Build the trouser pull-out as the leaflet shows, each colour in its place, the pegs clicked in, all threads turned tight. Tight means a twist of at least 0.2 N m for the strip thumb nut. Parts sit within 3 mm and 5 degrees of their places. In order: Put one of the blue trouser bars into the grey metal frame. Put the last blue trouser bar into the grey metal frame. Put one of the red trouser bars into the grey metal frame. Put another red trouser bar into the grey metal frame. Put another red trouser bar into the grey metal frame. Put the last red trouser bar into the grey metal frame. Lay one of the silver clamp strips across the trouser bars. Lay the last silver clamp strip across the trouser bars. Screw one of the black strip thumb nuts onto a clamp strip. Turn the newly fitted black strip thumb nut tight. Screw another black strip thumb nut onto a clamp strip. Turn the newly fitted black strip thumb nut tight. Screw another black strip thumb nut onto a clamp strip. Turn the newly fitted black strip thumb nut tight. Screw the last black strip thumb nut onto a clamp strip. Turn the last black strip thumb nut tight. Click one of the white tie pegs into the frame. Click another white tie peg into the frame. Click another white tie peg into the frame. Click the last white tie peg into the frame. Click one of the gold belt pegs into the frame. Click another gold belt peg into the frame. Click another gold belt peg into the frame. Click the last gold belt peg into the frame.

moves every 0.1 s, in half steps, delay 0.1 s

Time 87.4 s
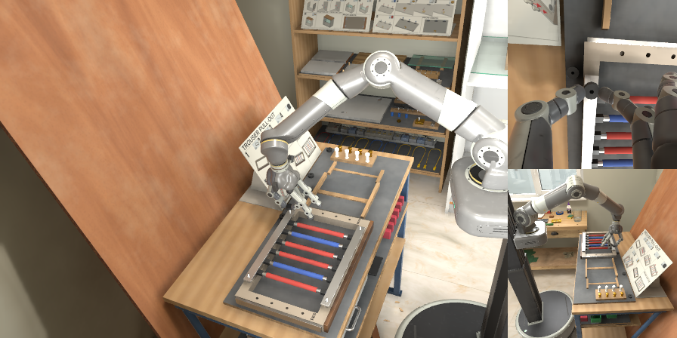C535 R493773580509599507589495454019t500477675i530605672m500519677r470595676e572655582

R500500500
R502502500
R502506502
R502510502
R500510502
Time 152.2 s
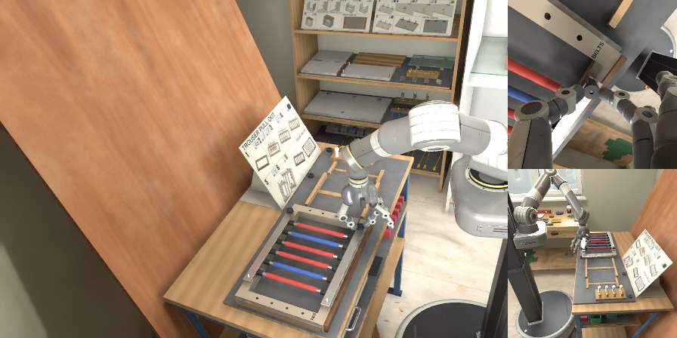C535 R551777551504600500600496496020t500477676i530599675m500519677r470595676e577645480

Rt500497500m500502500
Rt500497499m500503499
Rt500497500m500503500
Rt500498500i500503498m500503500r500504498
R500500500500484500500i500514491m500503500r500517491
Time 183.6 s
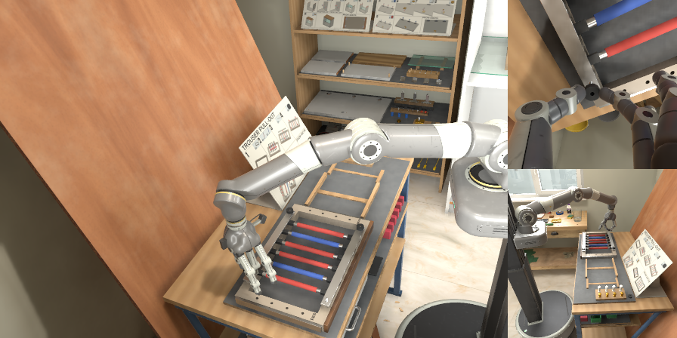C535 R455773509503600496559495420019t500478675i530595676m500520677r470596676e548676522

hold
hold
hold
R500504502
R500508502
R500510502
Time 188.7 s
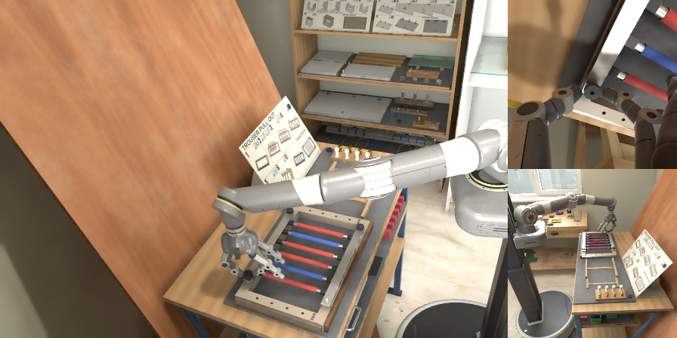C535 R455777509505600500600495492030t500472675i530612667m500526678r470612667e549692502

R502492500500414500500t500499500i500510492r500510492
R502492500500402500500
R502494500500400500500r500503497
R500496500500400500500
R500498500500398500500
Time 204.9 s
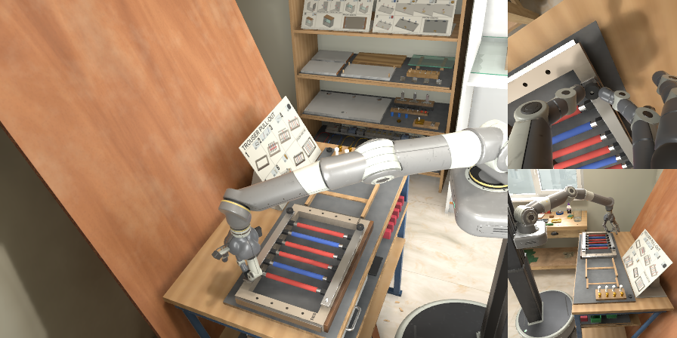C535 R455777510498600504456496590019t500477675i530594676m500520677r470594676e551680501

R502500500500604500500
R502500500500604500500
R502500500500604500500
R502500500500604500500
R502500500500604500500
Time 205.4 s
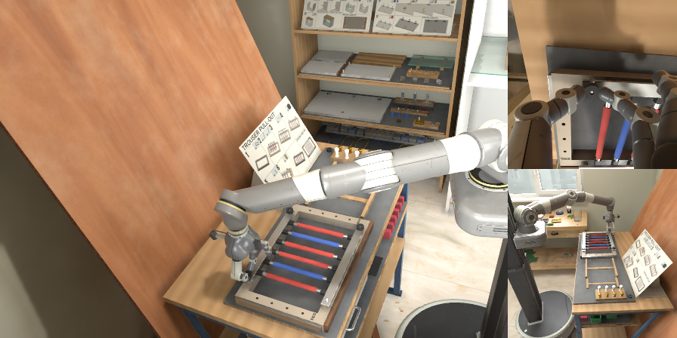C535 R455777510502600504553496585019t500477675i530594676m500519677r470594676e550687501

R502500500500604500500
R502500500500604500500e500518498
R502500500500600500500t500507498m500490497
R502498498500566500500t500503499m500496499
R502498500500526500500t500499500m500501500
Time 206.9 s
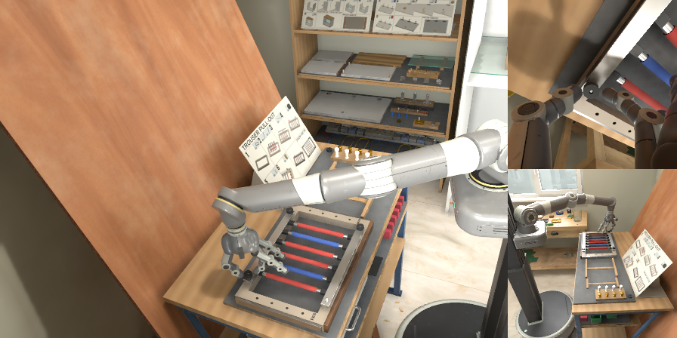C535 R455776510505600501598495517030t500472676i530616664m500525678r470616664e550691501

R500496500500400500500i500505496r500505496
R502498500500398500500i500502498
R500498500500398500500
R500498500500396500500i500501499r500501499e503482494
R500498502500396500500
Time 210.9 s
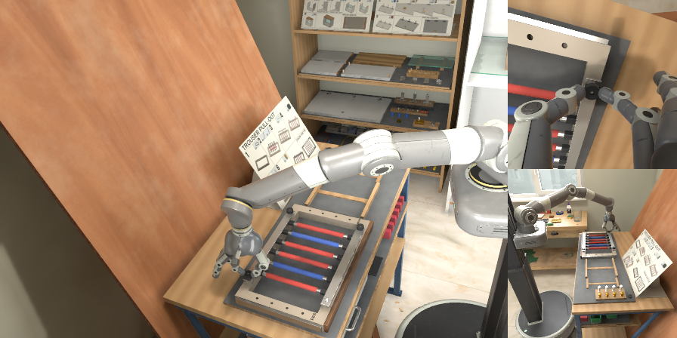C535 R455777509496600501408496538019t500478675i530595676m500519677r470604672e551676504

R502500502500604500500
R502500502500604500500
R502500500500604500500r500497501
R502500500500604500500
R502500500500604500500
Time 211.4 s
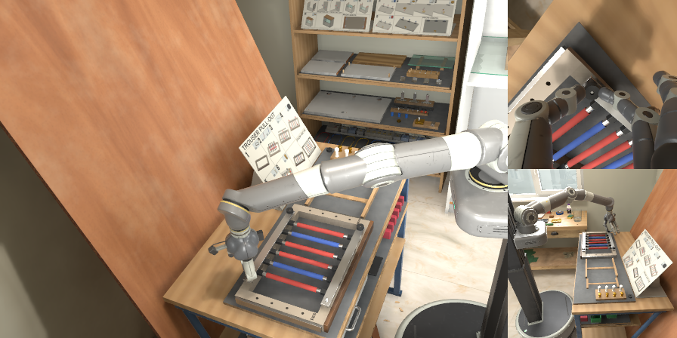C535 R455777510499600504483496598019t500478675i530595676m500519677r470599675e551682500

R502500500500604500500r500497501
R502500500500604500500
R502500500500606500500
R502500500498606500500
R502500500498604500500
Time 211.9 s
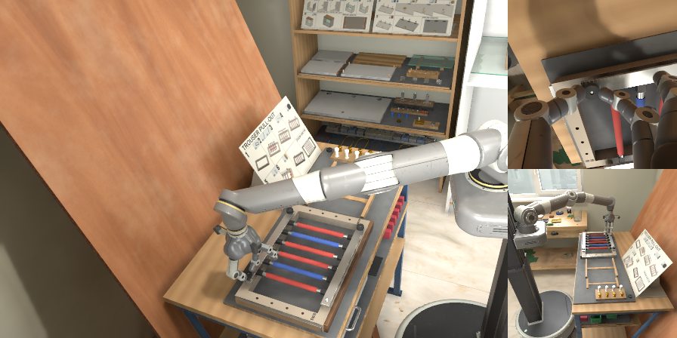C535 R455777510503600503581496559019t500477675i530595676m500519677r470595676e550689501

R502500500500604500500e498516500
R502500498500590500500t500505498m500492497
R502498498500550500500t500501500m500498500
Rt500499500m500501500
R500498500500502500500t500498500m500503500
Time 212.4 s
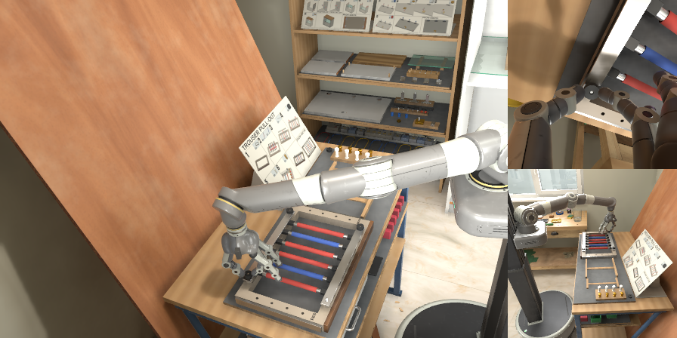C535 R455777510504600500599496491020t500476675i530595676m500519677r470595676e550691501

Rt500497500m500504500
hold
hold
Rt500499500i500514493m500503500r500514493
R500500502500498500500t500499500i500520489r500520489
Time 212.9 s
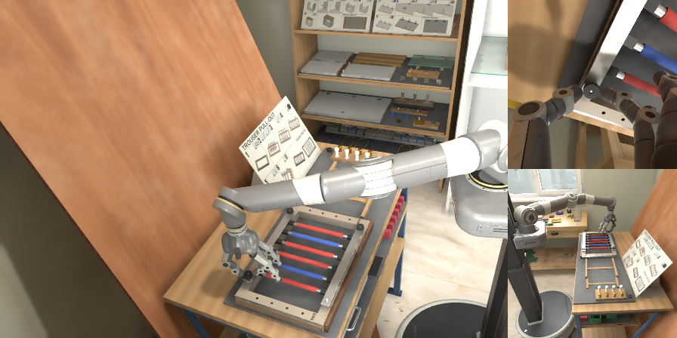C535 R455777509504600500599496490027t500473676i530595676m500523677r470595676e550691501

R500498502500468500500t500499500i500520488r500522486
R502494500500424500500t500499500i500515489m500501501r500515489
R500492498500402500500i500511491m500501501r500510492
R500494500500396500500r500506495
R500498502500396500500r500504497e501488494
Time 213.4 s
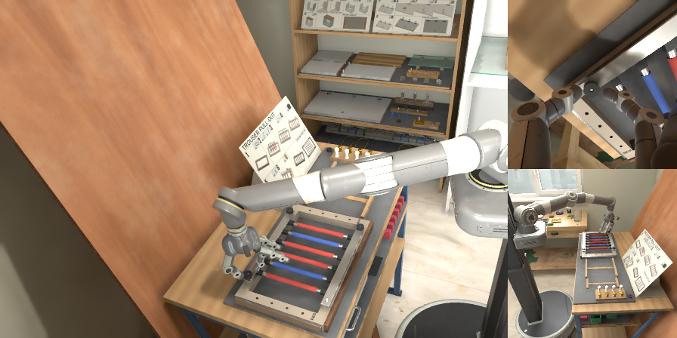C535 R455776509504600502588496546031t500472676i530622660m500526678r470622660e550689501

R500498500500396500500i500502498
R502500498500398500500r500501499
R502500500500398500500
R500500502500396500500
R500500502500396500500
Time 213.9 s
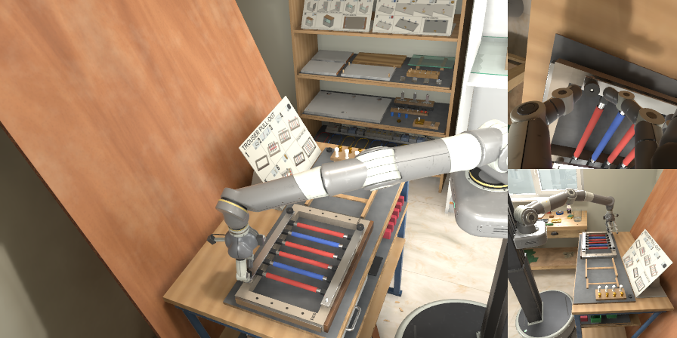C535 R455776510500600504497496600031t500472676i530624657m500526678r470624657e551682500

R500500500500398500500
R500500498500398500500
R500500500500396500500e503480506
R500500500500396500500
R500502500500398500500
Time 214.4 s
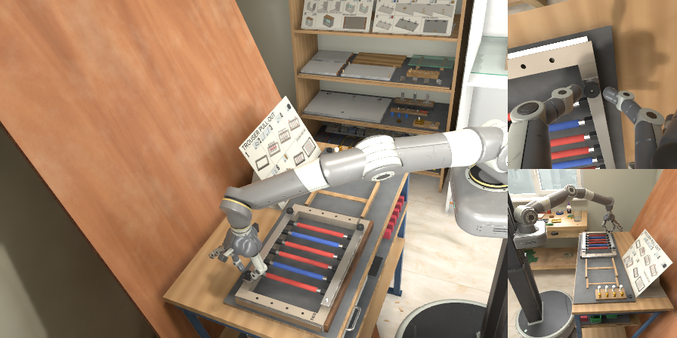C535 R455776510496600502420496559032t500472676i530624657m500526678r470624657e551677502

R502504502500398500500
R502504502500398500500
R500506500500402500500t500501500m500499500
R498504500500428500500t500505500m500494500
R500502500500470500500
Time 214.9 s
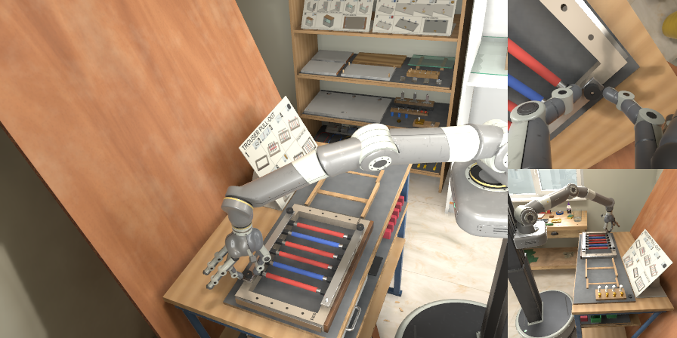C535 R455778509496600498405496469031t500472676i530624657m500526678r470624657e551673508

Rt500505500m500494500
R500500500500500500500t500499500m500498500
Rt500508497i500497503m500486495r500497503
R500502500t500517493i500494505m500474488r500493506
Rt500525489i500493506m500464481r500493506
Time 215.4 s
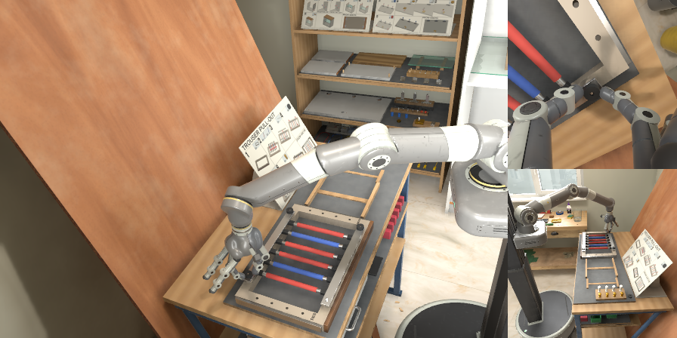C535 R455778509496600498408496462022t500475676i530623658m500520678r470623658e550673510

Rt500526488i500492506m500463480r500492506
R500498502500510500500i500492506r500492506
R500498504500548500500t500525489i500492506r500492506
R500498504502584502500i500492505m500463481r500492505
R502498502502600502500i500492505r500492505
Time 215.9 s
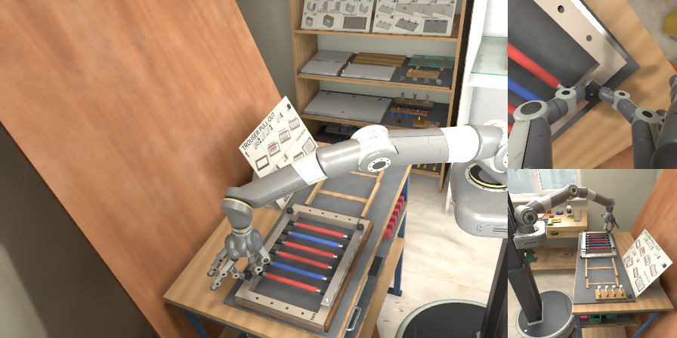C535 R455778510496600500400496496017t500478675i530610668m500519677r470610669e551674507

R500498500500602500500i500492505r500493504
R500498500500602500500i500492505r500492504e503522474
R500498500500602500500i500492504
R502498500500600500500i500494503r500494503
R502498500500602500500i500495502r500494503
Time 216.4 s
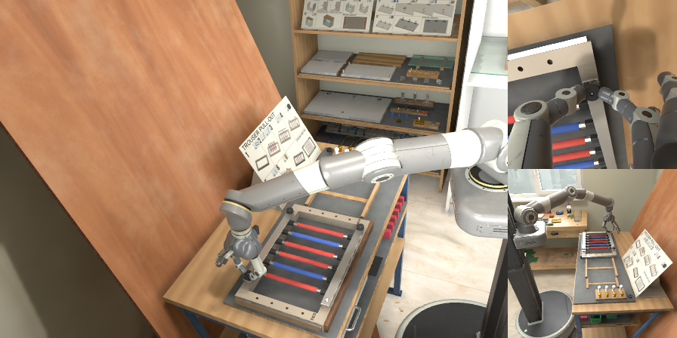C535 R455778510497600503434496575017t500478675i530599674m500519677r470600674e551678502

R502498500500602500500
R500498500500602500500
R500498500500602500500
R502498500500592500500
R502498500500554500500
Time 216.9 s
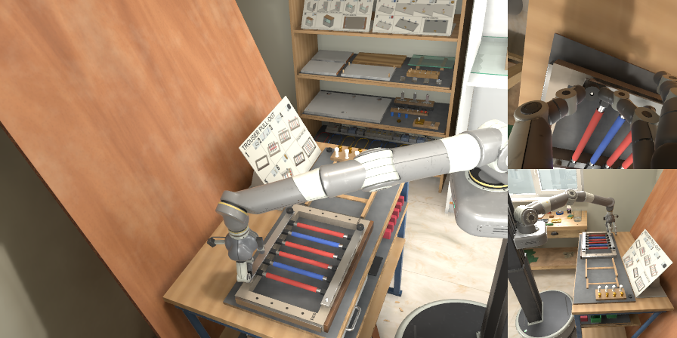C535 R455778510501600504525496597017t500478675i530596676m500518677r470595676e550685501

Rt500521491i500498501m500468484r500499500
R500498500500502500500t500517494m500473488
Rt500520492m500469485
Rt500523491m500466483
R500498500500508502500t500524489m500464481
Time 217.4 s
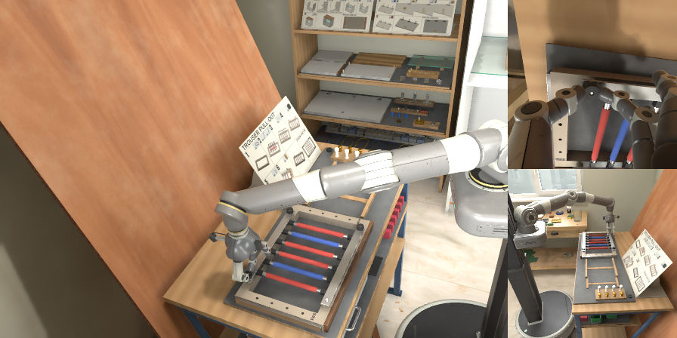C535 R455778510502600504539495592018t500478675i530594676m500518677r470594677e550687501

R502498500500536502500
R502498500500556500500e498518496
R500498500500540500500
R500498500500514500500
hold
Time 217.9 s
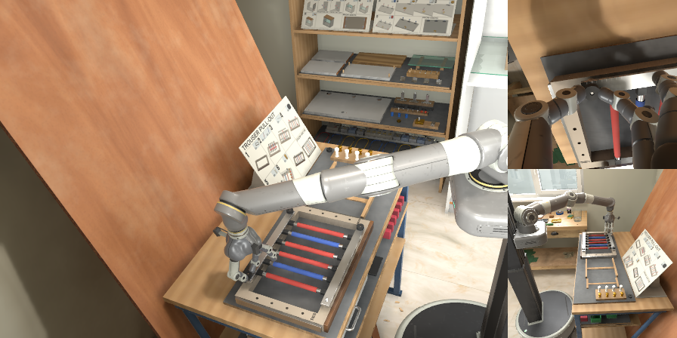C535 R455778509503600504564496577017t500478675i530594677m500519677r470594676e550689500

hold
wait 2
R502498502
hold
hold
R502496502500522500500
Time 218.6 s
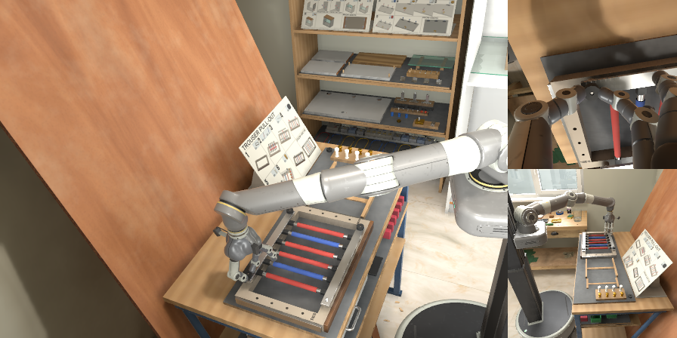C535 R455778510503600503563496577017t500478675i530594677m500519677r470594676e550689500

R502498502500538500500
R502498502500528500500
hold
hold
R502496502t500518493m500472487
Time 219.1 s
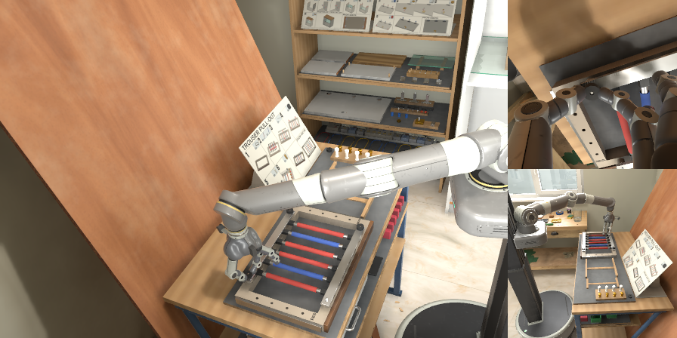C535 R456778509503600503576496565017t500478675i530594677m500519677r470594676e550690500

Rt500506498m500490497
Rt500499500m500501500
Rt500498500m500502500
R500496502t500498500m500503500
R500498502t500498500m500503500
Rt500498499
hold
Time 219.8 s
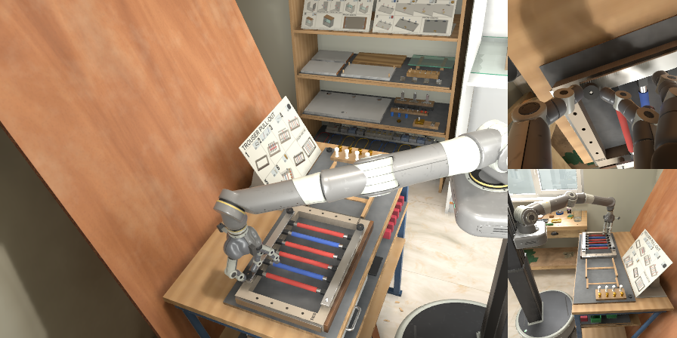C535 R456777510503600503576496564025t500474675i530594677m500522677r470594676e550689500

hold
R500502498i500506497m500502500r500506497
Rt500500501i500516491r500518490
Rt500499501i500520489m500503500r500520489
Ri500520488r500519488
Ri500514490r500514490
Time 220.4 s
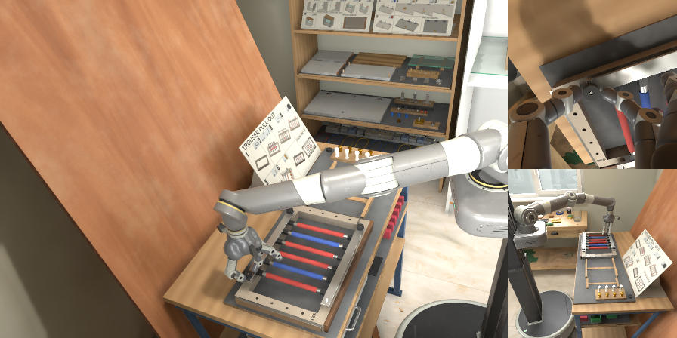C535 R456778510503600503577496564029t500472675i530608669m500525678r470608669e550689500

R500486502i500510492r500510492
R500462502
R510450517500498500500r500503497
R525458547500496500500i500501499r500502498
R540474577500494500500
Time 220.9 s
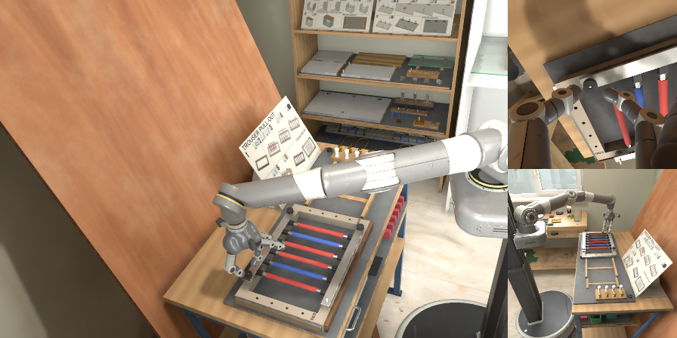C535 R457770513503600503576496565031t500472675i530624658m500526678r470623658e552681498

R549488602500492498500
R556496615500492498500i500502498
R558500617500492498500
R558500617502492498500
R558498617502492498500e503468528
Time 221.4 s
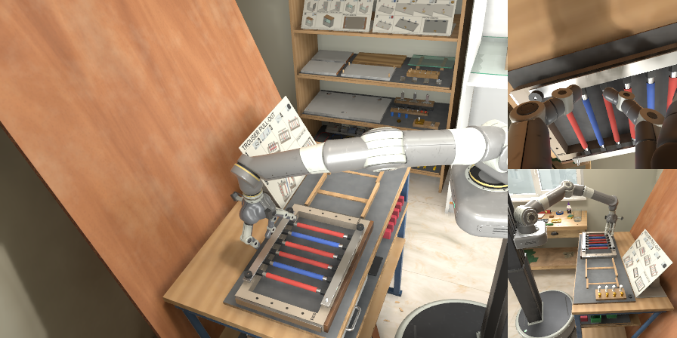C535 R470768539503600502571496570031t500472675i530623659m500526678r470624657e554668501

R558498617502492500500e500470536
R556498617502492500500e499472544
R558500617500492498500e496480552
R558500617500492498500
R556500617502492498500
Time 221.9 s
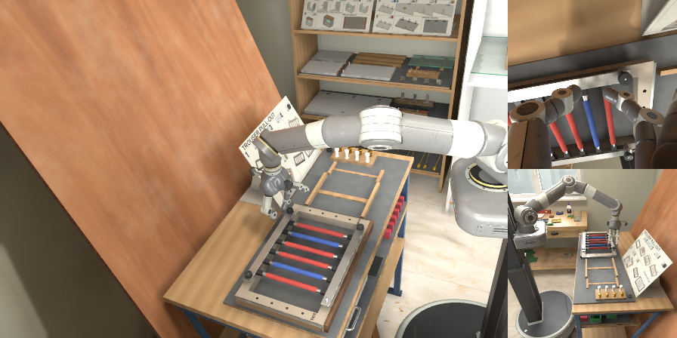C535 R486768571503600503565496576031t500472675i530623659m500526678r470624657e554660512

R556498615502492500500
R558500615500490500500
R558500617500490500500
R557498619502492500500
R558500615500492498500
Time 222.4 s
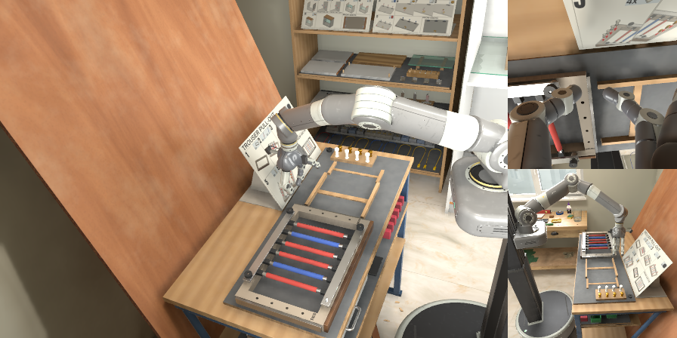C535 R501768604502600504558496582031t500472675i530623659m500526678r470624657e555655531

R558500615500492498500e506508575
R558500617502492500500e508510575
R558498617502492500500e513510580
R556498617500492500500e519514585
R556500615500492500500e521520587
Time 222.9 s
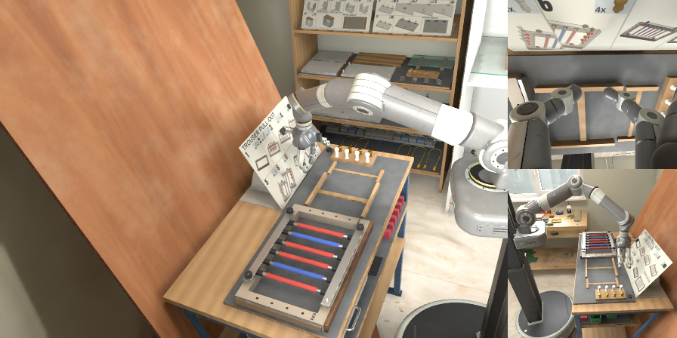C535 R517768636503600504551495586031t500472675i530623659m500526678r470624657e557657554

R558500617502492502500e525522585
R558498617502492502500
R558500617502490500500
R554502613502490500500
R553504606500492500500
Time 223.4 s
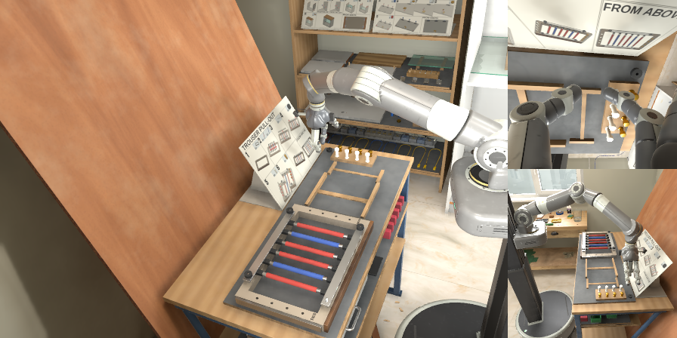C535 R535768672503600504542495591031t500472675i530623659m500526678r470624657e567667584

R545516589502494502500
R531536564502496502500
R516548536
R506548515
R502534504
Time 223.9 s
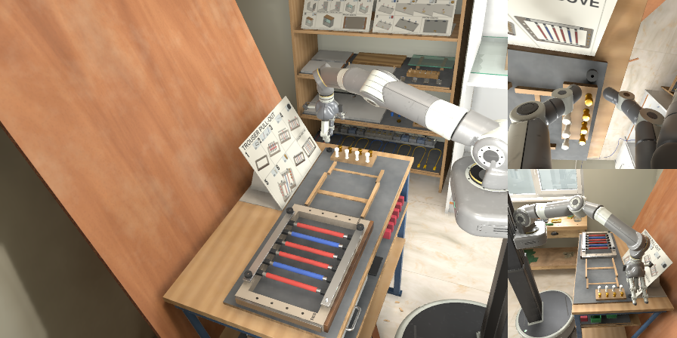C535 R543775690502600504538495592031t500472675i530623659m500526678r470624657e575679598

R500514500
hold
hold
hold
R498500500
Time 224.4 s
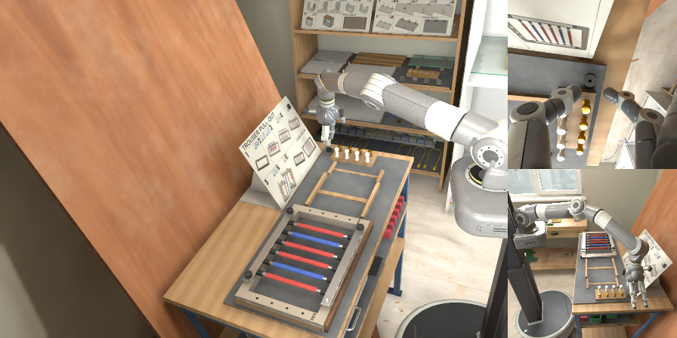C535 R544779691502600505538495592031t500472675i530623659m500526678r470624657e575681599

R498508500
R498520500
R500530500
R500534500
R500532500
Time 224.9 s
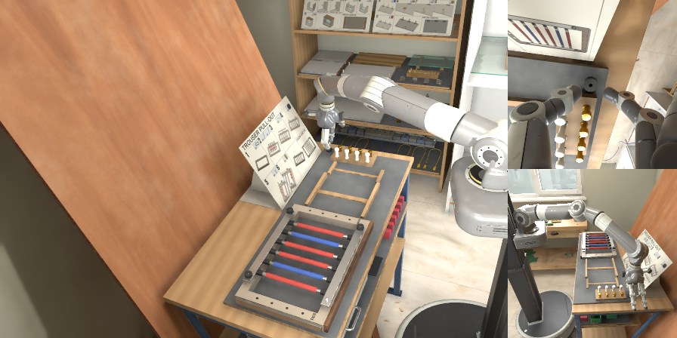C535 R544784691502600505538495592031t500472675i530623659m500526678r470624657e575684599

R500528500
R500522500t500504500i500502498m500496500
R500510500
Rm500496500
R500502500t500504500m500496500
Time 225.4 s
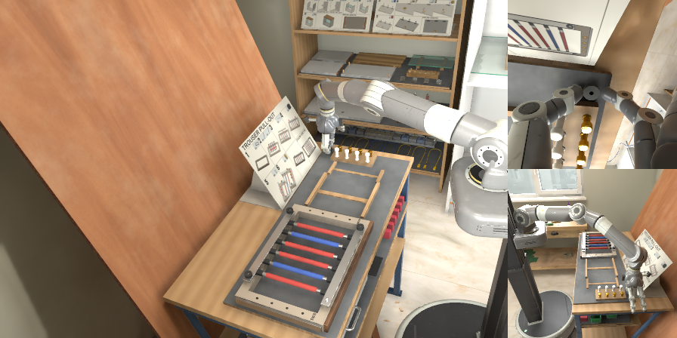C535 R543790691502600505538495592025t500475675i530622659m500523678r470624657e575688600

Rt500504500m500496500
Rm500496500
Rt500501499m500498499
Rt500505498i500500499m500491497r500496503
Rt500510496i500496503m500485494r500493506
R502488500t500511496i500493506m500484494r500492506
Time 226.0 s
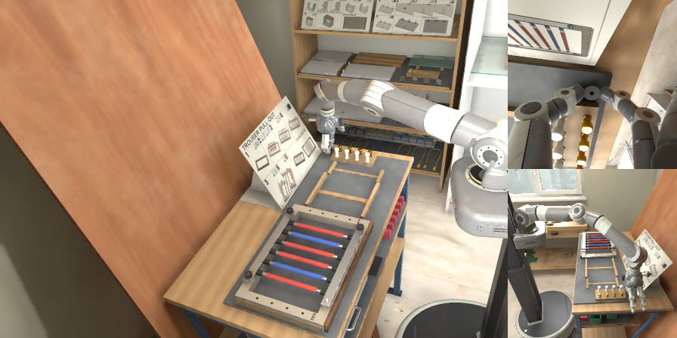C535 R543790691502600505538495592021t500476675i530621660m500520678r470624657e575688600

R502462500t500512496i500494505r500492506
R499434494500496500500i500495503r500492506
R496420483500488500500i500496503r500492505
R494422463500478500500i500497502r500492505e480426458
R491432437500464498500r500492505
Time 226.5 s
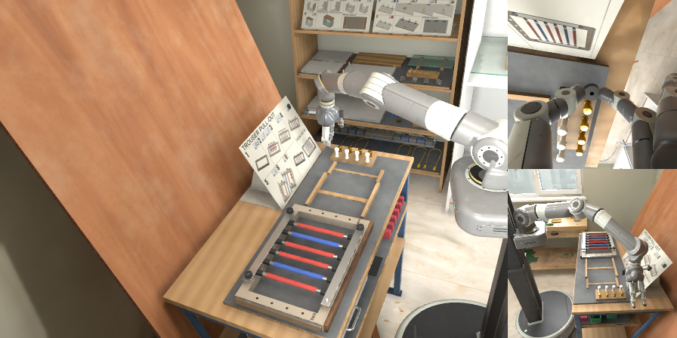C535 R543777689501600505534495594019t500477675i530608670m500519677r470611667e574678597

R486452410500446498500t500510497r500493504
R483476383498430498500i500499500r500493504
R482492369498422498500i500498501r500493504
R479498365498420498500i500497502r500494503
R479500365498420498500i500495503r500494503
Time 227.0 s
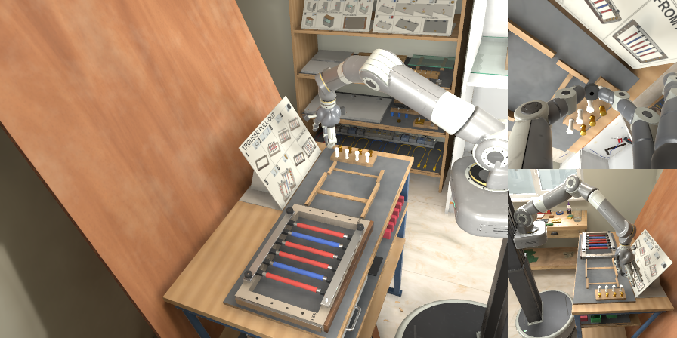C535 R540766663498600506480494598019t500477675i530607671m500519677r470600673e571651577

R481500365498420498500i500496502
R480500367498420498500i500499500
R480500367498420498500i500499500
R480500367498422498500i500497501
R480500367498422498500i500495502e521462456
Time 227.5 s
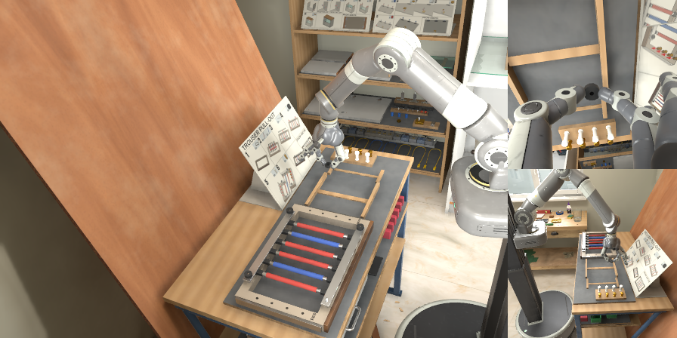C535 R534766626495600504417494555019t500477675i530603673m500519677r470595676e578632561

R480500369498420498500e519468458
R480500369498420500500i500495502e520472464
R480500369498422500500
R480500367498422498500
R480500369498422498500
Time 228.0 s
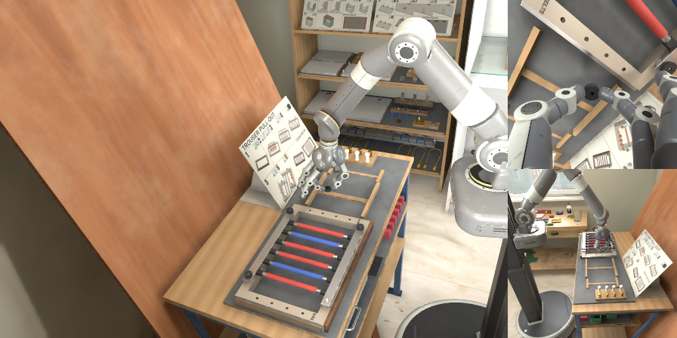C535 R528766585495600499404495474019t500477675i530595676m500519677r470595676e584621548

R480500369498422500500
R480500369500420500500
R482500367500420500500
R478500367498422500500
R478500369498422500500
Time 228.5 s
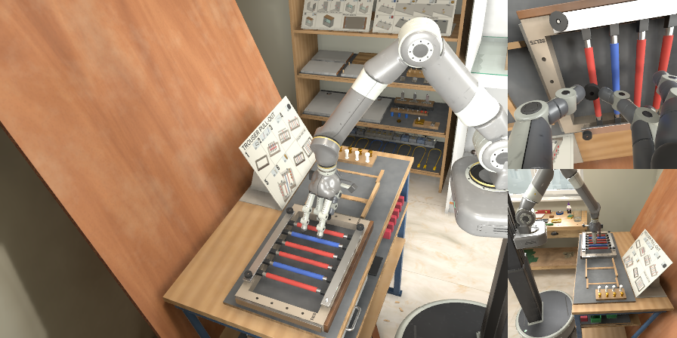C535 R523766552497600497443496418019t500477675i530595676m500519677r470595676e585620541

R480500371498422500500
R480500367500420500500e480512460
R480500367500420500500e477516455
R480500367498422500500
R480500369498424500500
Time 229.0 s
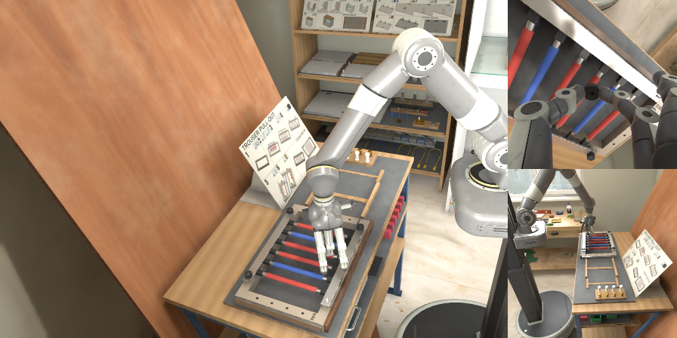C535 R518766515501600496517496402019t500477675i530595676m500519677r470595676e580622531

R481500375500426500500
R484504388500434500500
R485508412498448502500
R490518443498466502500
R497532475498484502500
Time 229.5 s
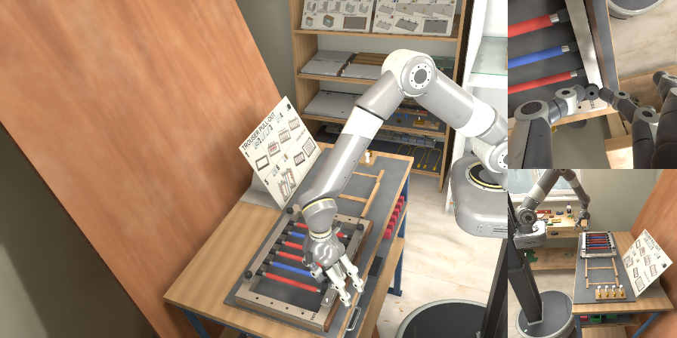C535 R513767483504600497574495433019t500477675i530595676m500519677r470595676e573630521

R499530492
R500516500500500500500
hold
hold
hold
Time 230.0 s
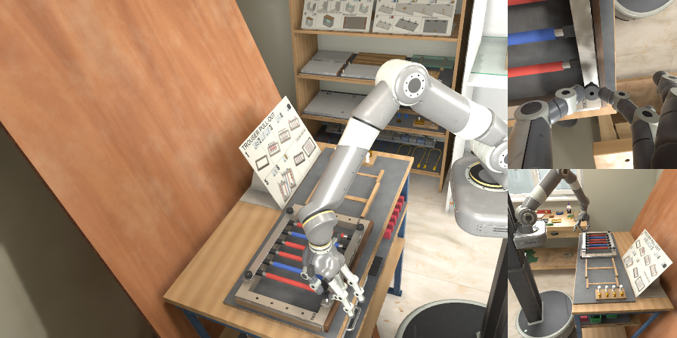C535 R513773479504600497579495439019t500477675i530595676m500519677r470595676e569634519

hold
R500498502
hold
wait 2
R500504500
R502508500
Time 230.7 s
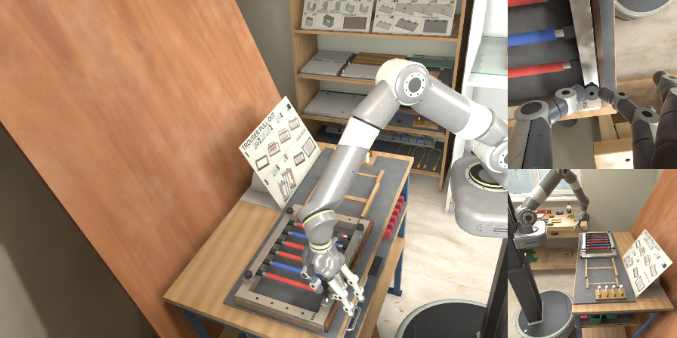C535 R513773480504600497579495439019t500477675i530595676m500519677r470595676e569634519

R502510500
R502510500
R500506500
hold
hold
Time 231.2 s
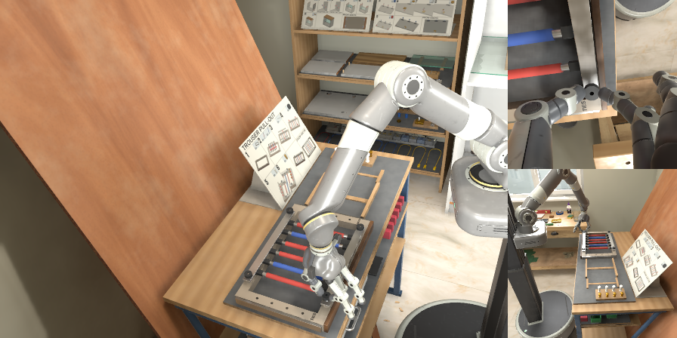C535 R513775479504600497579495439019t500477675i530595676m500519677r470595676e568635519

hold
hold
R500508500
R500514500500506500500
R500510500500546500500
